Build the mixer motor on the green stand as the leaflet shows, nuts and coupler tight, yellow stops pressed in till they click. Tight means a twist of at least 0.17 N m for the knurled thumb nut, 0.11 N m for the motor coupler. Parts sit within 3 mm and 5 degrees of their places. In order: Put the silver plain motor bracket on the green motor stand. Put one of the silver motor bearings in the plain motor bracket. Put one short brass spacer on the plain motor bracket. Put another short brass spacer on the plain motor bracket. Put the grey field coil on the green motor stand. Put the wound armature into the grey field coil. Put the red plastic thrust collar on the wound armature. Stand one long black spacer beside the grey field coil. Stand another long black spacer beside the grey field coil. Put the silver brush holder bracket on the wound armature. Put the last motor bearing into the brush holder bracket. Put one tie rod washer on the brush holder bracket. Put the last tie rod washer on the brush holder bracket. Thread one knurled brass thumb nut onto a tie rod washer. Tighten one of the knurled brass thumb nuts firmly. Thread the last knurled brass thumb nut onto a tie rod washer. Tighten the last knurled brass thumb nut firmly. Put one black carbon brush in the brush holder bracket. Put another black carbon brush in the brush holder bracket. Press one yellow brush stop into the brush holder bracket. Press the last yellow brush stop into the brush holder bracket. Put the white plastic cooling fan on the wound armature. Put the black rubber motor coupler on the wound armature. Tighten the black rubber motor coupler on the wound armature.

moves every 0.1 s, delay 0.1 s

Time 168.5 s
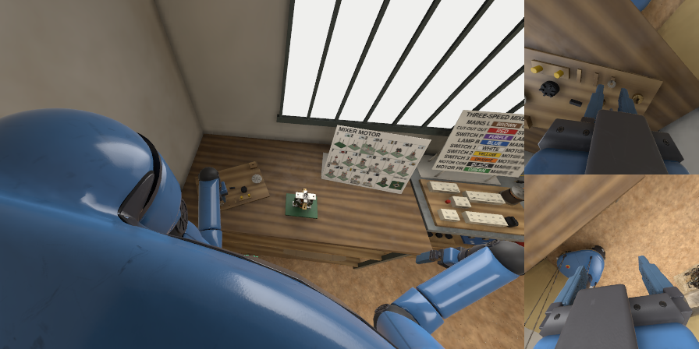C558 R649681272500600500587500451094e582645234 L448716347500600500407500462029e461651268 E530558

L500513500500500501500
L500516500
L500516500
L500513500500500500503
L500509500
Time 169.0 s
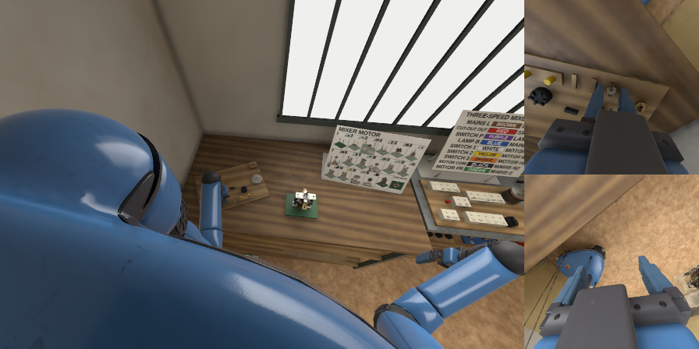C558 R649681272500600500587500451094e582645234 L448723347500600500407499462029e460651269 E530558

hold
hold
L500499500501500500497
hold
hold
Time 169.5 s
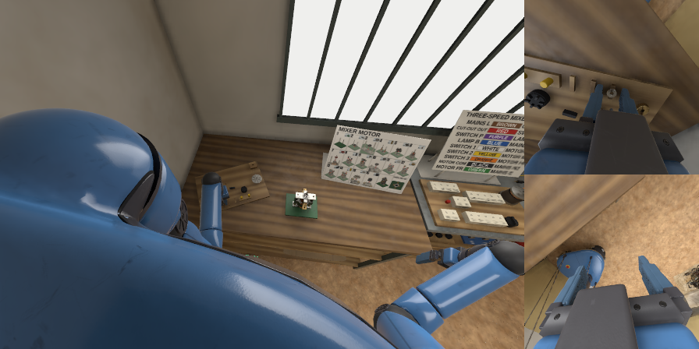C558 R649681272500600500587500451094e582645234 L448725347500600500407500462032e460651269 E530558

hold
L500500499500500500506
L500500499500500500497
hold
hold
L500500500500500500497
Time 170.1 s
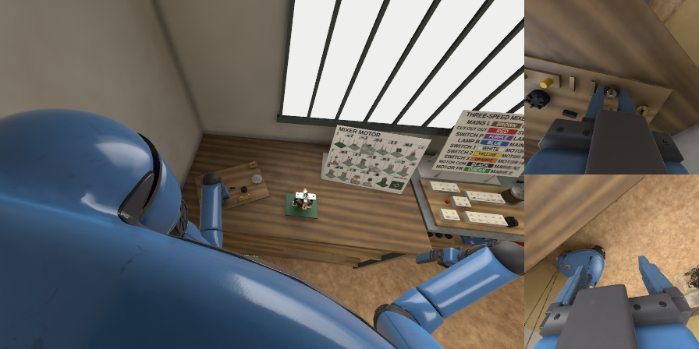C558 R649681272500600500587500451094e582645234 L448725347500600501407500462024e460651269 E530558

hold
L500500500500500500497
hold
L499500500500500500497
hold
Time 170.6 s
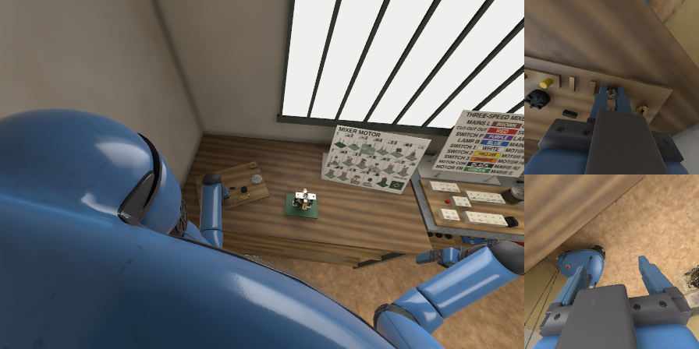C558 R649681272500600500587500451094e582645234 L448725347500600501407500462018e460651269 E530558

L500500500500500500497
L500495500
L500487500500500500497
L500483500
L500484500
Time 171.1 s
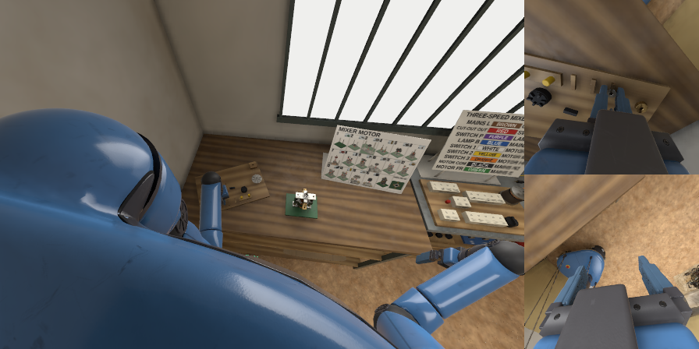C558 R649681272500600500587500451094e582645234 L448722347499600501407500462017e461651268 E530558

L500488500
hold
hold
L500500500
hold
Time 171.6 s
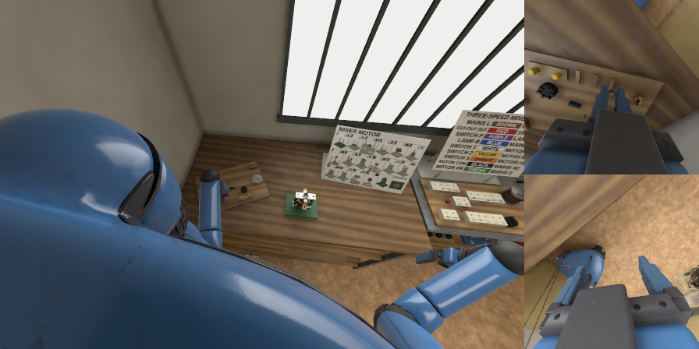C558 R649681272500600500587500451094e582645234 L448717347499600501407500462017e461651268 E530558

L502497497
L507492492499498500500
L516486488500496500500
L527480486500494500500
L537478489500492500500
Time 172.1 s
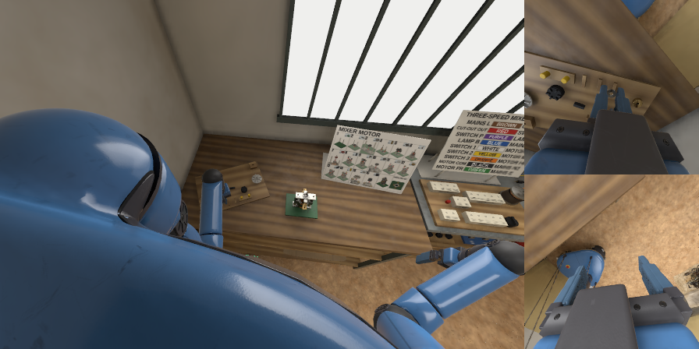C558 R649681272500600500587500451094e582645234 L454713343499600500409500458017e461651264 E530558

L543479493500491499500
L547480497500491499500
L548481500499491499500
L548482502499491499500
L549482503500491499500
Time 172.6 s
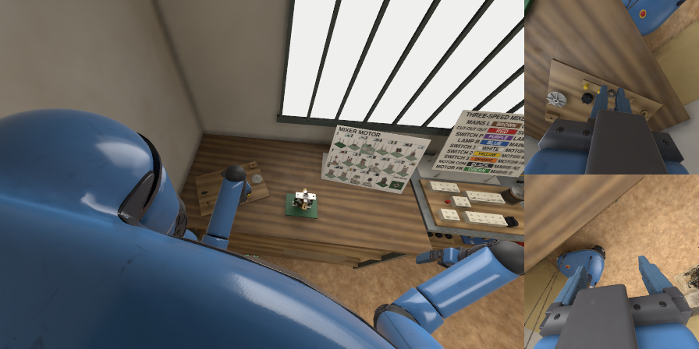C558 R649681272500600500587500451094e582645234 L478701341499600500417500444017e458651263 E530558

L550483503500491500500
L549484503499491500500
L549485504499491499500
L550486504500491499500
L550487504500491499500
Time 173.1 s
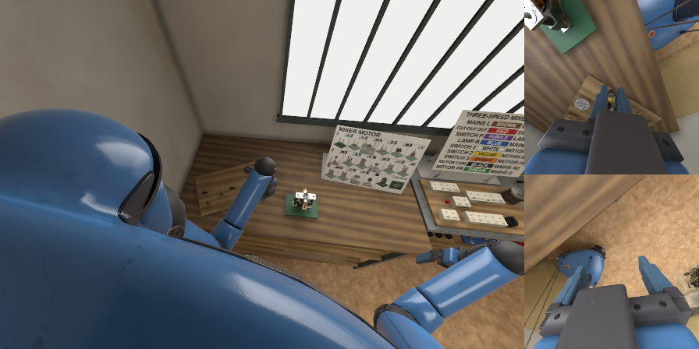C558 R649681272500600500587500451094e582645234 L504693343499600500428499431017e463651275 E530558

L551487504500491499500
L551487504500491499500
L550489503500491499500
L551491502500491499500
L551493502500491500500
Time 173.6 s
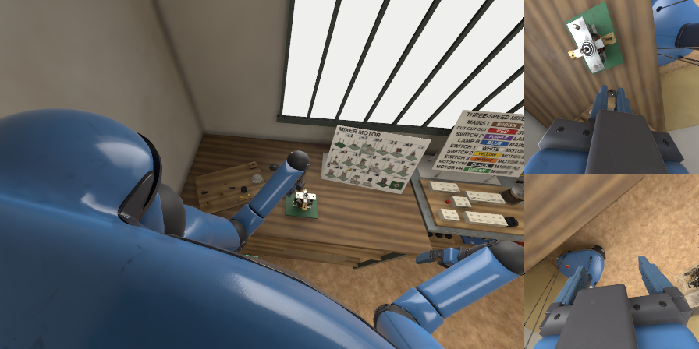C558 R649681272500600500587500451094e582645234 L532686345500600500441500419017e477648288 E530558

L548496502500492500500
L544501502500492499500
L536508501500493499500
L526514500500495499500
L515516500500496499500
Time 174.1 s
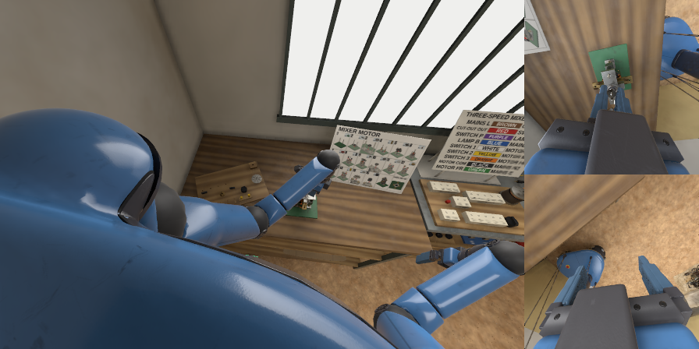C558 R649681272500600500587500451094e582645234 L556688346499600500454500411017e493641297 E530558

L507514500
L502510500500499499500
hold
hold
hold
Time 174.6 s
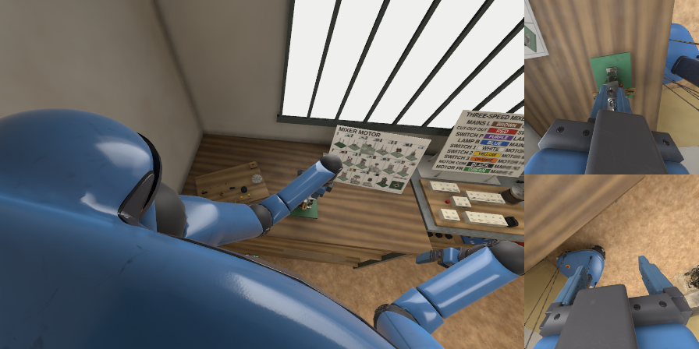C558 R649681272500600500587500451094e582645234 L559693346500600500457500410017e496640298 E530558

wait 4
L499503500
L500505500
L500506500
L500504500
L500503500
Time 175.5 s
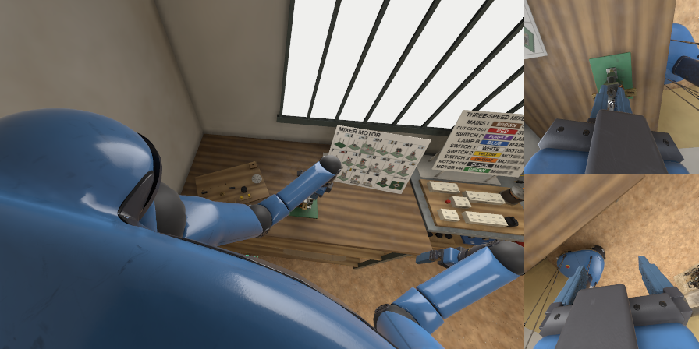C558 R649681272500600500587500451094e582645234 L559695346500600500457500410017e495640298 E530558

L500501500
hold
hold
L500502500
L500504500
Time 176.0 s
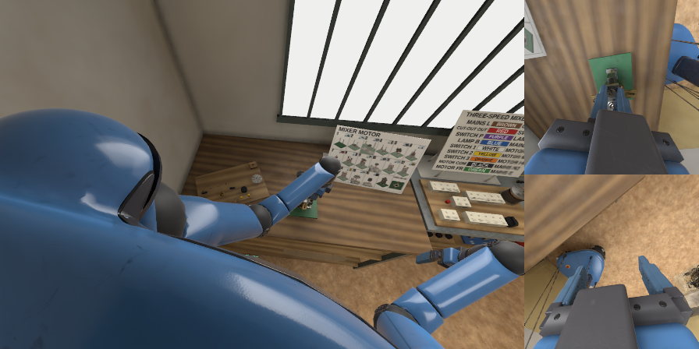C558 R649681272500600500587500451094e582645234 L559696346500600500457500410017e495640298 E530558

L500505500
L500504500500500500508
L500502500
hold
hold
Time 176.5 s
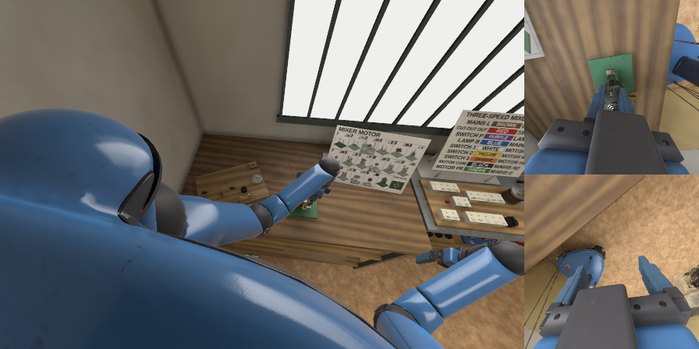C558 R649681272500600500587500451094e582645234 L559698346500600500457500410025e495640298 E530558

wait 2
L499490499
L498479500500499500500
L491474500500495500500
L482474500500489501505
L469480501500485501500
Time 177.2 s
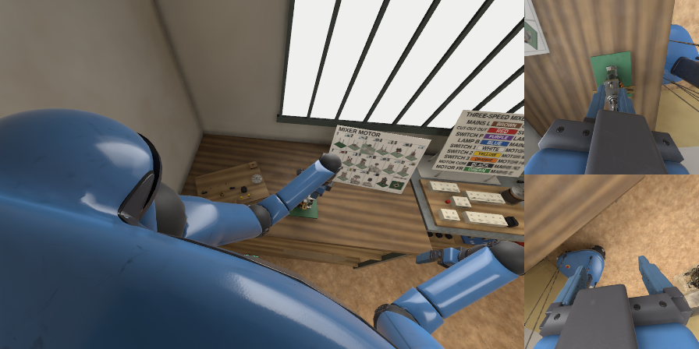C558 R649681272500600500587500451094e582645234 L557691346500600500460500409025e494640297 E530558

L457487503500483500503
L450495503500482500500
L448500504500482500500
L448504504500481500500
L449507504499481501500
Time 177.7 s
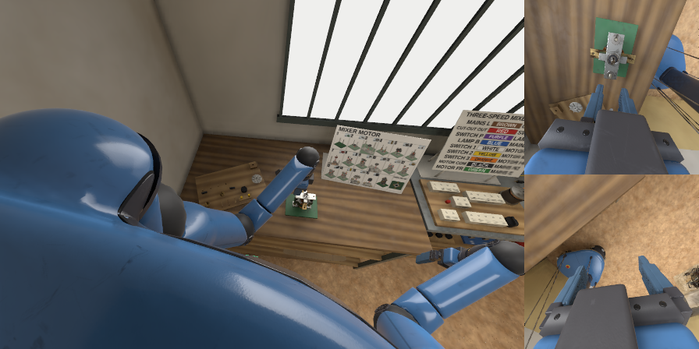C558 R649681272500600500587500451094e582645234 L535685348501600500490501401030e481646292 E530558

L449508504499482501503
L449509505500482501505
L449510505500481501500
L450510505500481500504
L450511505500482500500
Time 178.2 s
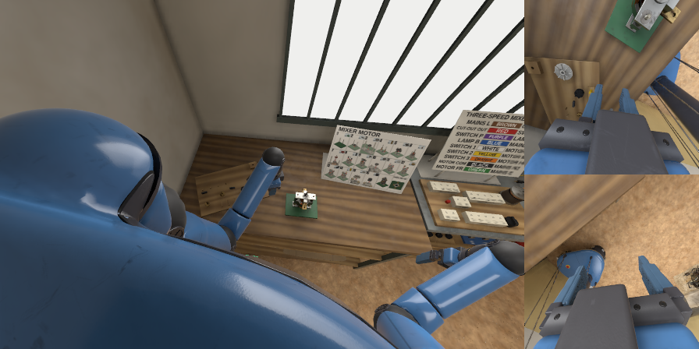C558 R649681272500600500587500451094e582645234 L506689350500600500526500403033e467650283 E530558

L450511505500482501500
L450512505501481501500
L450513505501481501500
L450513505500482501500
L451513505500482501504
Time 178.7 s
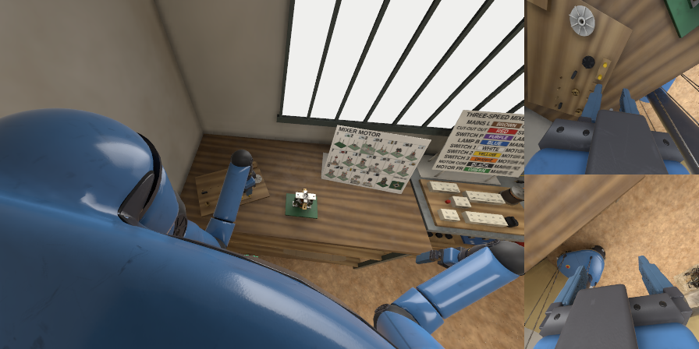C558 R649681272500600500587500451094e582645234 L479695352501600500558500418035e461651275 E530558

L451515504500481501500
L450516502500481501500
L450516501500482501500
L452517500500482501504
L455518498500482501497
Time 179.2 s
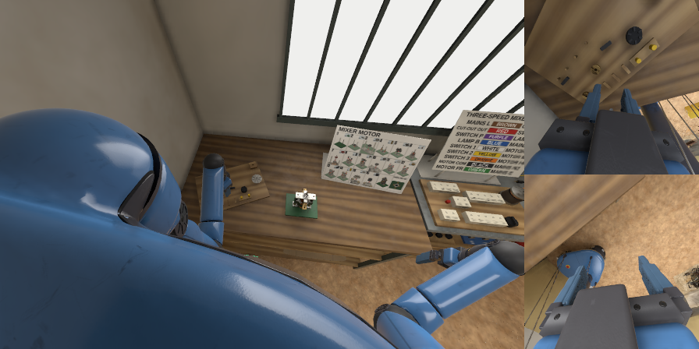C558 R649681272500600500587500451094e582645234 L452703353501600500582499443039e460651274 E530558

L459519494501483501500
L468518491501486501500
L477516488500489500500
L486512488500492500500
L492509490500495501500
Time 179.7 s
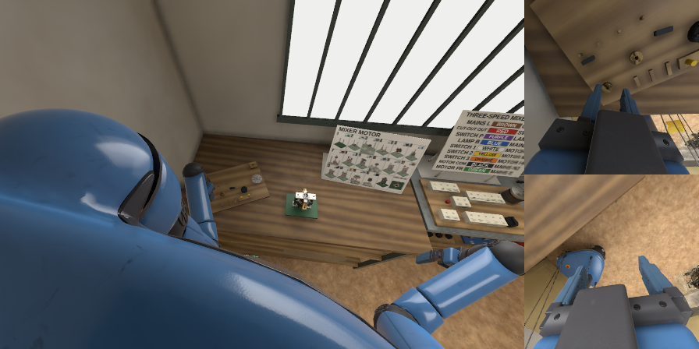C558 R649681272500600500587500451094e582645234 L432713349501600500595499469036e459651274 E530558

L497504495
hold
hold
hold
hold
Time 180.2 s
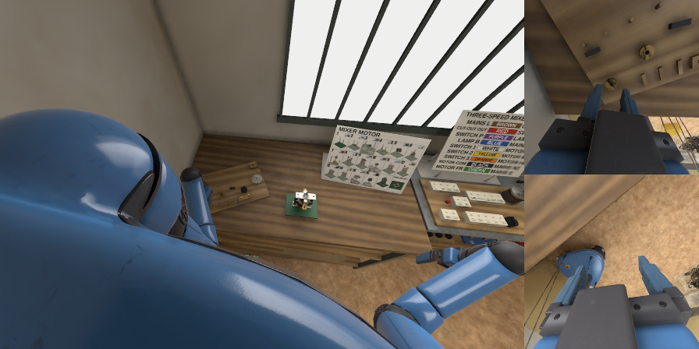C558 R649681272500600500587500451094e582645234 L430715346500600500596500474036e460651272 E530558

L499506500
L499513500
L500516500
L500515500
L500512500
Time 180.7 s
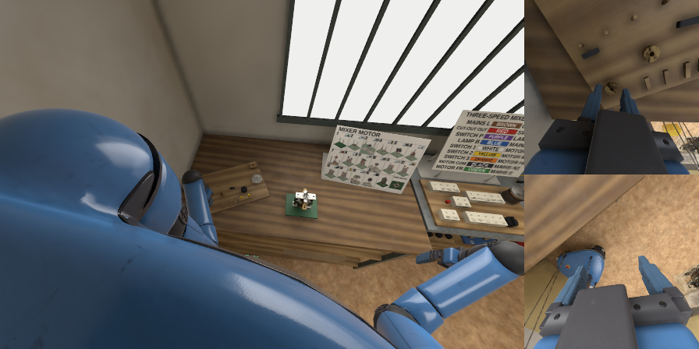C558 R649681272500600500587500451094e582645234 L430721346500600500596500474036e459651273 E530558

L500509500
hold
L500501500
L500500500500500500464
hold
